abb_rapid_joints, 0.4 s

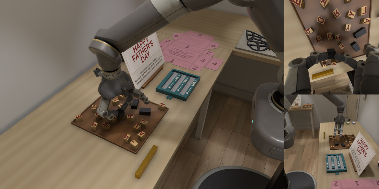R joints -36 38 -27 96 -3 63 104, 604 132 89, -4 -10 -99, -44 -89 11, 17, tips 0 -22 158, 30 106 171, 0 18 160, -30 105 171. Torso joints 693. Camera 294 713 697, 28 -73 -63, -93 -36 0
MoveAbsJ [-36.0,38.2,-27.3,95.8,-2.7,63.1,103.9], vmax, fine, tool0;
g_MoveTo 17.1;
Set_thumb [0.0,-22.0,157.9];
Set_index [30.3,105.5,170.8];
Set_middle [0.0,18.4,159.9];
Set_ring [-30.3,104.9,171.3];
Set_torso [693.5];

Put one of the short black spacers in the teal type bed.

MoveAbsJ [-32.0,37.4,-35.1,101.2,0.2,65.9,114.5], vmax, fine, tool0;
g_MoveTo 2.2;
Set_thumb [0.0,-19.7,157.0];
Set_index [30.3,105.8,170.7];
Set_middle [0.0,14.6,158.2];
Set_ring [-30.3,105.9,171.0];
